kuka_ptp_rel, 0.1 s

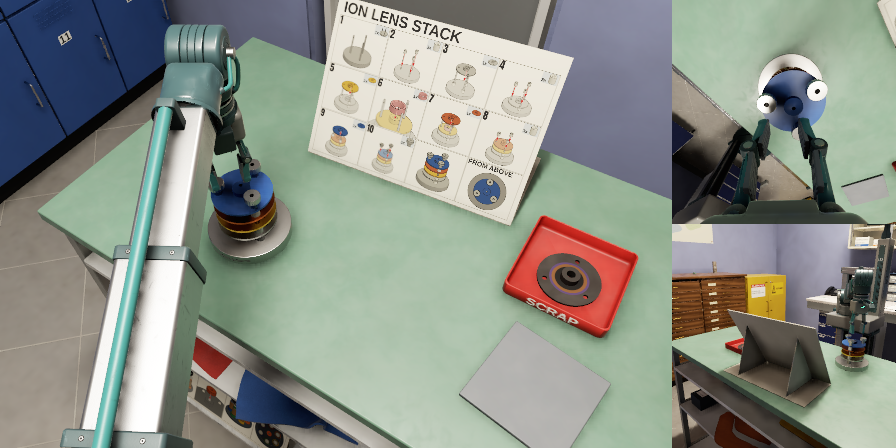R joints -31 104 160 160 0 -104 -24, 701 386 168, 0 0 -100, 82 -58 0, 37. Torso joints 574. Camera 273 -124 845, 50 36 -78, 55 -83 -3

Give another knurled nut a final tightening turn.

PTP_REL {A1 0.36, A2 0.01, A3 -0.8, A4 -0.8, A5 0.04, A6 -0.03, A7 -10.63}
